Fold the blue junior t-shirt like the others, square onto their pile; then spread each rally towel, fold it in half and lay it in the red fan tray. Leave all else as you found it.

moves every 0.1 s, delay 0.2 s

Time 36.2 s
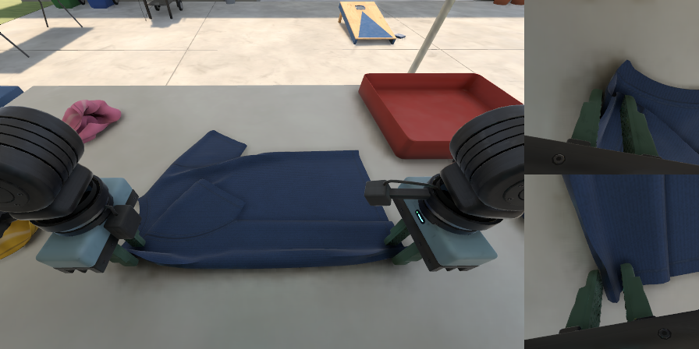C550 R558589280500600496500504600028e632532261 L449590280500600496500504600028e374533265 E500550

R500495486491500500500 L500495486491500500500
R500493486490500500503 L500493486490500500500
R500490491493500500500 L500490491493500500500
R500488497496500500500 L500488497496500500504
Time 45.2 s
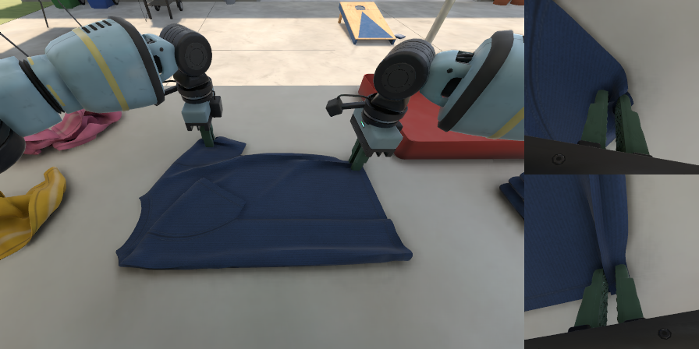C550 R557592332499600501500499600006e614535280 L469593352500600501500499600005e417536294 E500550

R501504498
R501504497 L500504498
L500504498
R500503498
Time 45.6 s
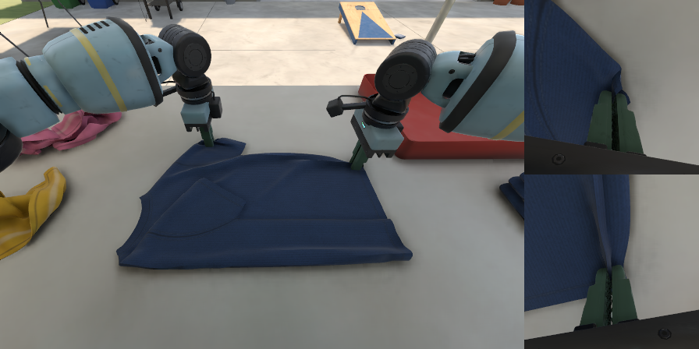C550 R557592331499600501500499600004e615535279 L469593351500600501500499600003e417536294 E500550

R500504498 L499504499
hold
hold
hold
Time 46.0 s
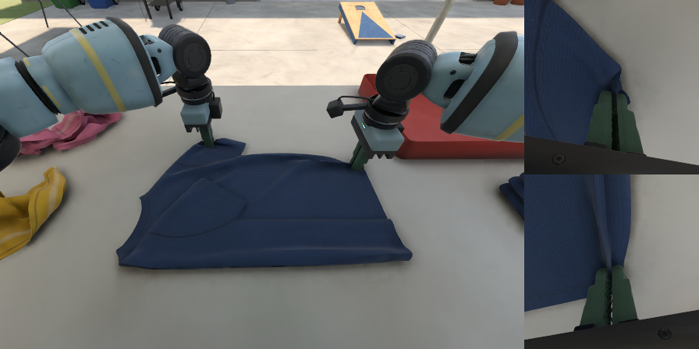C550 R557592331499600501500499600004e615535279 L468593351500600501500499600003e416536294 E500550

hold
R500503499
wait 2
L500502499
R501501499500500499500 L500500498
R501500499501500499500 L500498497500500500500
R500499499502500500500 L500495496501500500500
R500496498502500500500 L500491494502500500500
